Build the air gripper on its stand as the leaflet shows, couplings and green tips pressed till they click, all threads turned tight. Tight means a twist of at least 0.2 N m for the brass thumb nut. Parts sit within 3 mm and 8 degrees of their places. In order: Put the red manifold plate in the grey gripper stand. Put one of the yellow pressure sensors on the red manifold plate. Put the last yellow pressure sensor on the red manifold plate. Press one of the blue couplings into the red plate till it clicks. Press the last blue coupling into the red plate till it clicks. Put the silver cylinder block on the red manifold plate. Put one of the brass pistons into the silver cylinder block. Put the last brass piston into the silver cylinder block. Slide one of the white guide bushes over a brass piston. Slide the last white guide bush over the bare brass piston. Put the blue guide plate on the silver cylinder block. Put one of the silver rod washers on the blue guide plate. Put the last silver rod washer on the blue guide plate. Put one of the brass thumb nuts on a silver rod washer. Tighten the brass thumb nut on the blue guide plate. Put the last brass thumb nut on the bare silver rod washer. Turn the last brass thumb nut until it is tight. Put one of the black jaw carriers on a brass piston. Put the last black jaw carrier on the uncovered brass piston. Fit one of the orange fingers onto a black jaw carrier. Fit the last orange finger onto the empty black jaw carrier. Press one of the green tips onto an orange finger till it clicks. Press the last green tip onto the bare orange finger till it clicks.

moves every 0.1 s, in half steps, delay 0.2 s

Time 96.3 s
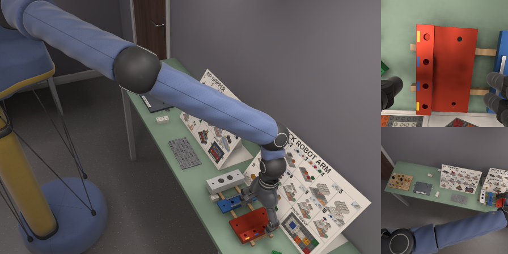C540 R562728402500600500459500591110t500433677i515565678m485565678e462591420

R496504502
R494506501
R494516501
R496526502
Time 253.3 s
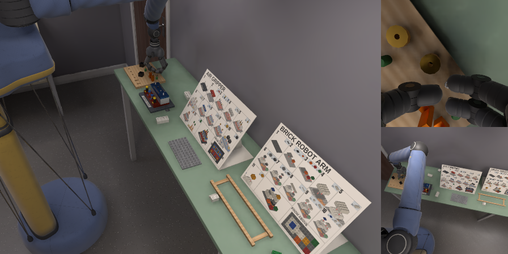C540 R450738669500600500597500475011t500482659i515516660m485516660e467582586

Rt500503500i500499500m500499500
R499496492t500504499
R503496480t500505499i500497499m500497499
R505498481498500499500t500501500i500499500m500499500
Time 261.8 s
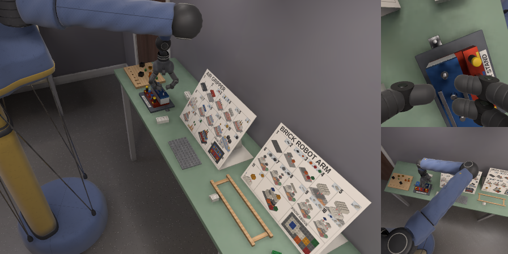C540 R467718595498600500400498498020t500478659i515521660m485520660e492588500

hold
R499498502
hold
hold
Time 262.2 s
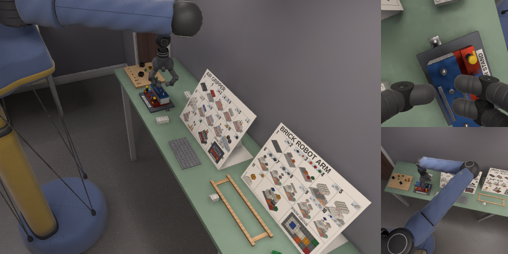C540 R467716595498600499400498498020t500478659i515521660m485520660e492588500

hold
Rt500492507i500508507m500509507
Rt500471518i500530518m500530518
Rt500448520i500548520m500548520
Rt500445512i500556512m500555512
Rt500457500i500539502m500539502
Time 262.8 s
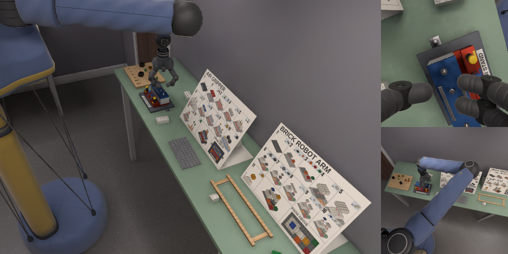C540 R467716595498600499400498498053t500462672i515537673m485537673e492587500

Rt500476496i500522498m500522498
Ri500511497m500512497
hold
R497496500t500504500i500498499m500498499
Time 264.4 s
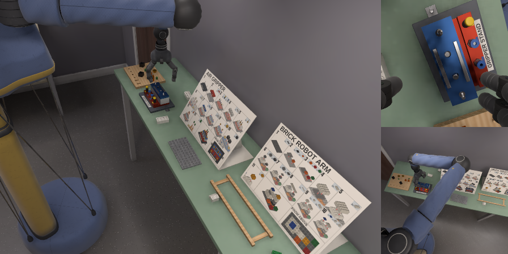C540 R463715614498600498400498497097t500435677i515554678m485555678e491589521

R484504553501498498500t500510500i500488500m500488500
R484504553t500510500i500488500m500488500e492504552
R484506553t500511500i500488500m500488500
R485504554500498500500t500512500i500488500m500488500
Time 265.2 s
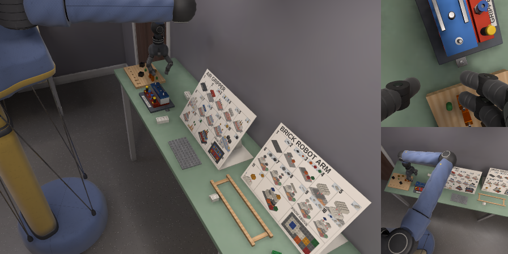C540 R457718638498600499400498494046t500460677i515528678m485527678e486592545

R484508553501498498500t500502499m500496499
R484510553t500503499i500495499m500495499
R485510552t500501500i500499500m500499500e479508552
R485510552501498498500t500506500i500498500m500499500
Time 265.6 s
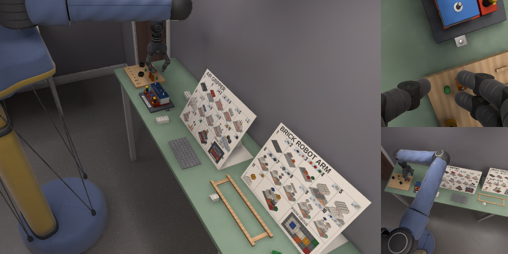C540 R455721650499600499400499493032t500470676i515525678m485524678e483595556

R484510553t500506499i500498499m500499499
R485512552t500499500i500501500m500501500
R488512551501498498500t500500501i500502500m500502500
R486512550t500499501m500503501
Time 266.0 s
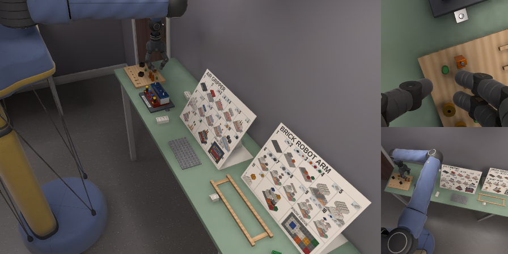C540 R452724661499600499400499492025t500475676i515522677m485522677e477597567

R486512547
R487514543
R488514534501498498500
R490512525
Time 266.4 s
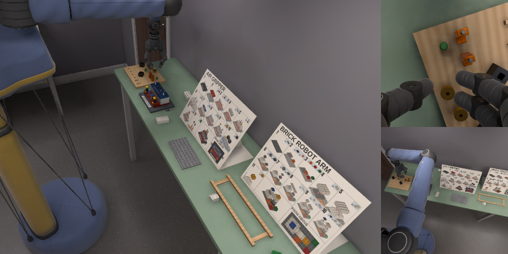C540 R450727672499600499400499491028t500474677i515524678m485524678e472600577

R494510518
R494510511
R495506506
R496500502
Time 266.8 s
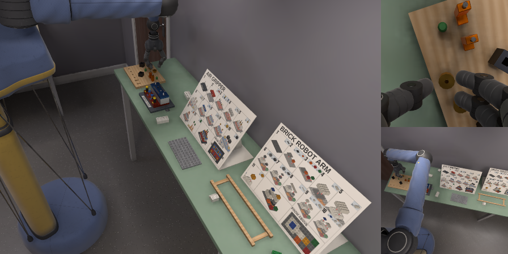C540 R448731677500600499400500490028t500474677i515524678m485524678e469602581

hold
hold
R497504500
R497512500
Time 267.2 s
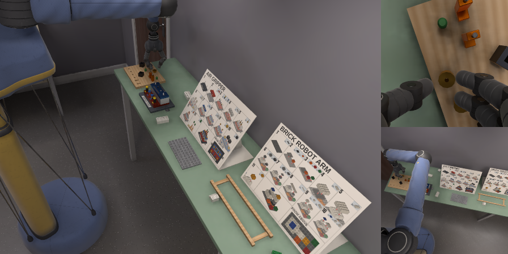C540 R448731678500600500400500490028t500474677i515524678m485524678e469602581

R496514499
R497514500
R498518499
R498522499e493514505
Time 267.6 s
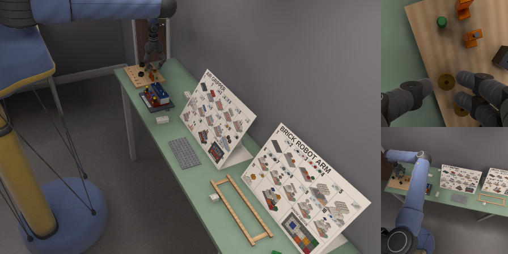C540 R448735678500600499400500490028t500474677i515524678m485524678e468604582

R497514500e494508508
hold
hold
hold
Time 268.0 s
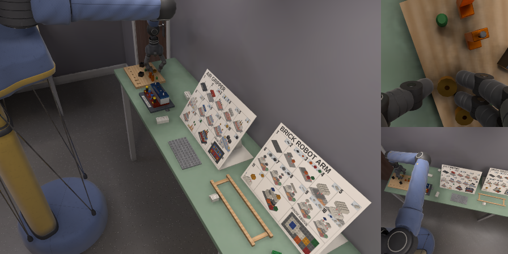C540 R448738678500600500400500490028t500474677i515524678m485524678e468606582

hold
Rt500504500i500497500m500496500
Rt500505500i500496500m500495500
Rt500505500
R497498500t500505500i500496500m500495500
Rt500505500i500496500m500495500
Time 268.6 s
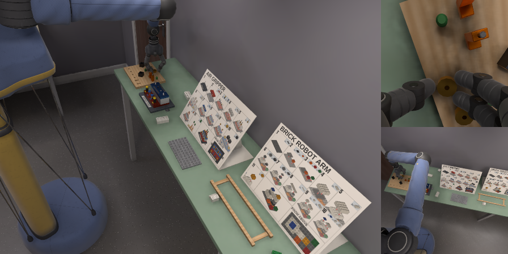C540 R448738678500600500400500490021t500478677i515521678m485521678e468606582

Rt500501500i500501500m500499500
Rt500505498i500497499m500496499
Rt500511495i500492497m500492497
R497496500500498500500t500513494i500490496m500491496
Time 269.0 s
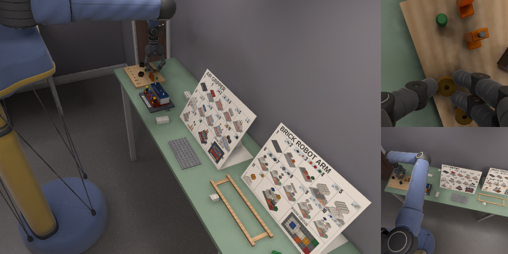C540 R448738678500600500400500490018t500479677i515521678m485519678e468606582

R498480499t500509497i500493498m500493497
R498462496500494500500t500509497i500493498m500492497
R497454488500476500500
R497454478500456500500
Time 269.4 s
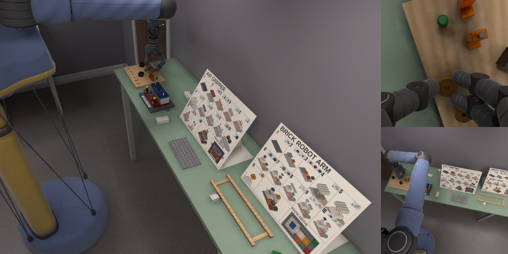C540 R448734678500600500401500488015t500482676i515519677m485518678e469603581

R500452464498434499500i500492497m500491497
R501456453498416499500t500511496i500491497m500490497e520438475
R502462446500408500500t500512495i500490496m500489496e522438472
R501468440500406500500t500513495
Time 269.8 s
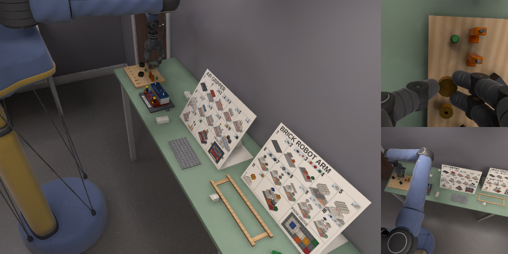C540 R449725670501600500418501443014t500482676i515519677m485518678e473591576

R504472437498408499500i500490497
R504476437498408499500
R502480436497406500500e514448466
R502482433496406499500
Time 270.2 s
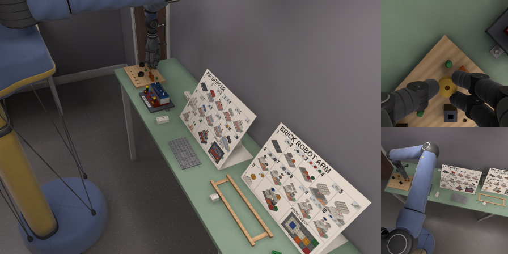C540 R450719656502600501475501403014t500482676i515518677m485518678e478579567

R503482434498406499500
R503486434498406499500
R502490433496406499500e509458466
R502492436496408499500e506458469
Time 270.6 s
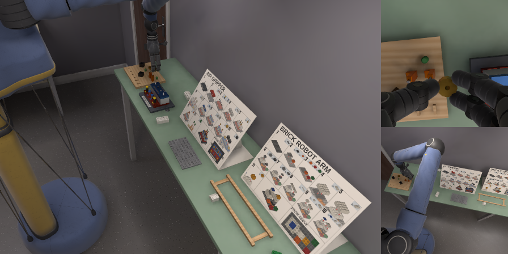C540 R451716642502600501546500411014t500482676i515518677m485518678e481568558

R502494436497406500500e506462467
R503498438496408499500e510474462
R502500446497410498500e517508452
R502504456497418500500e516514457
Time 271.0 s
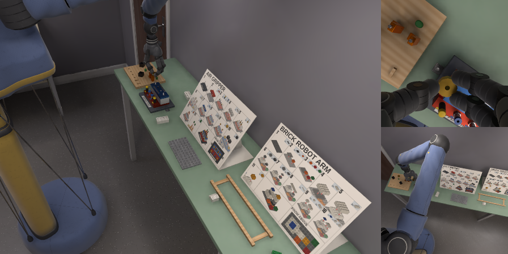C540 R452716627503600500593498462014t500482676i515518677m485518678e482559551

R502510468497440500500e511522473
R500510484498462499500e513532474
R496506492498482499500e509526482
hold
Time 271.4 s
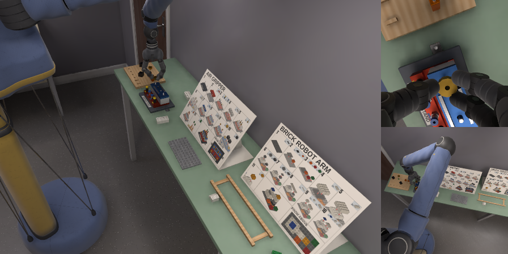C540 R453718620503600501600497509014t500482676i515518677m485518678e486563543

hold
hold
R496500499503496500500
R495502496504492501500
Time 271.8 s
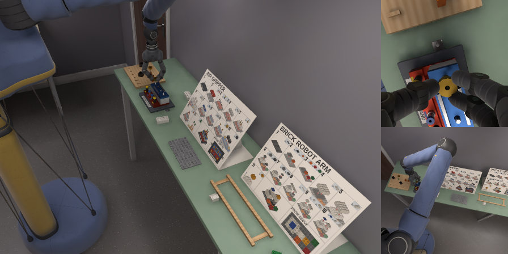C540 R453718620503600500599497511014t500482676i515518677m485518678e486564542

R495502496503494500500
hold
R497500500
R497502500
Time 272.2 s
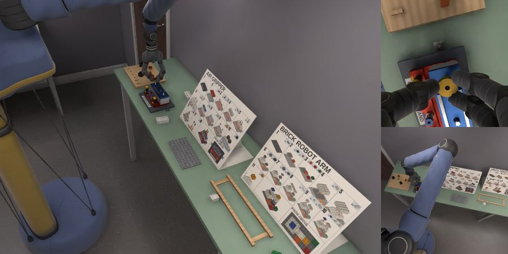C540 R453719619503600503599497515014t500482676i515518677m485518678e486565541

R497512500
R497520500
R497516500
R497504500
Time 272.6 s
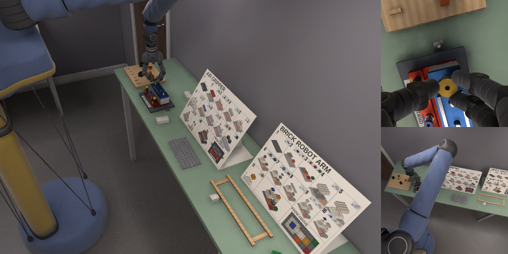C540 R453722619503600502599497515014t500482676i515518677m485518678e486567542

hold
hold
R496496502498540503500
R498498503495580506500
R498498503496594505500e506530489
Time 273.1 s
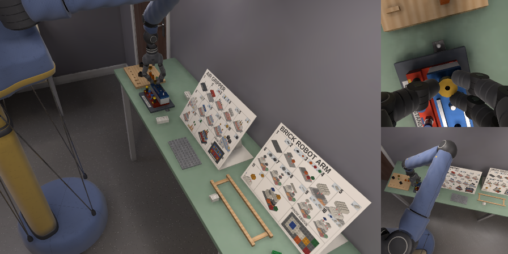C540 R453723619503600502599497511014t500482676i515519678m485518678e487569542

R499496502499598502500
R499498502501596498500
R499498502501596498500e506532482
R499496502501596498500
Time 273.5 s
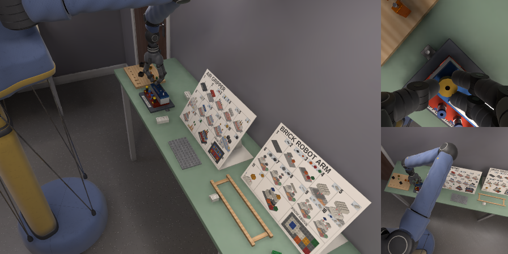C540 R453723620500600499582499443014t500482676i515518678m485518678e488575539

R499498502500596500500
R500496500500594500500
R500496500501596498500e504524485
R498498499501594498500
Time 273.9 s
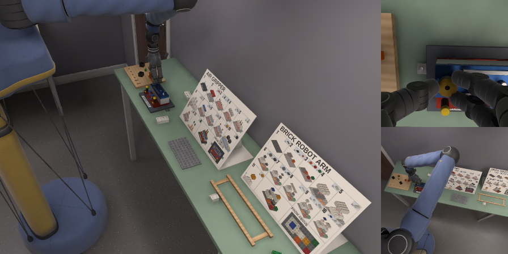C540 R454723620500600499523499403014t500482676i515518677m485518678e489582535

R498498499500594500500
R500496497500596500500e502528484
R500496497501594498500
R500498497501596498500e501520488
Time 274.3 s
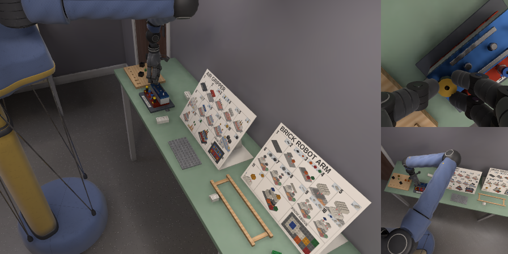C540 R454723620500600499452499412014t500482676i515518677m485518677e489587532

R500496497500596500500
R498496496500594500500
R498498496500596500500
R497496498501596498500e501522486
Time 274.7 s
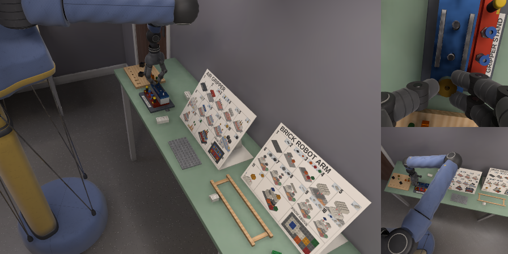C540 R455723620500600499406500466014t500482676i515518677m485518678e490592529

R495496496501596498500
R495496496500596500500
R495496496500596500500e499520492
R495496496500596500500
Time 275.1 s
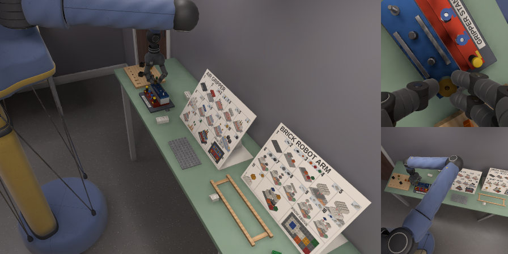C540 R455723619500600500407500538014t500482676i515518677m485518678e490597526

R494496498500594500500
R494496498500594500500e499518492
R494496498500596500500
R494496498500596500500
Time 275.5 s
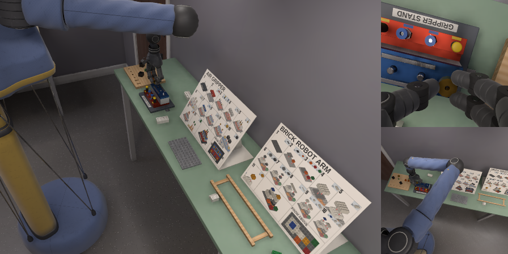C540 R454723619500600500456500590014t500482676i515518677m485518678e490601525

R493496499501594498500e498520493
R493496499500596497500
R494496501500596500500
R494496501500596500500t500512496i500489496m500488496e498516496
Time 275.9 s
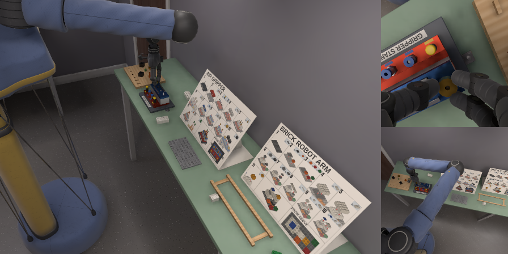C540 R453723619501600500527500596014t500482676i515518678m485518678e489605524

R494496501500574500500
R497496500500534500500
hold
hold
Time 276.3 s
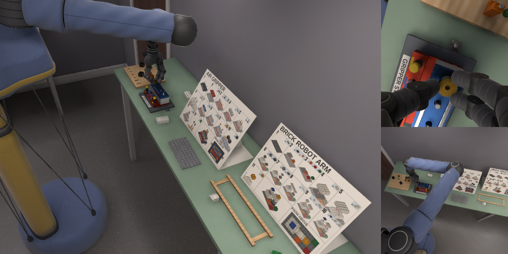C540 R453723619500600499577500563014t500482676i515518678m485518678e489608523

Rt500509496i500492497m500491497
Rt500503499i500497499m500497499
Rt500499500i500501500m500501500
Rt500498500i500502500m500502500
Rt500497500i500503500m500503500
Rt500496500i500504500m500504500
Rt500495500i500505500m500505500
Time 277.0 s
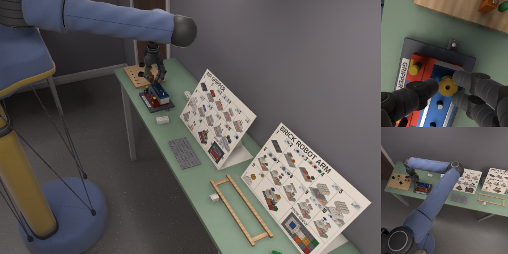C540 R453723619500600499578500563019t500480677i515521678m485520678e489608523

Rt500496500i500505500m500503500
Ri500503500m500501500
Ri500499500
R496496502500494500500
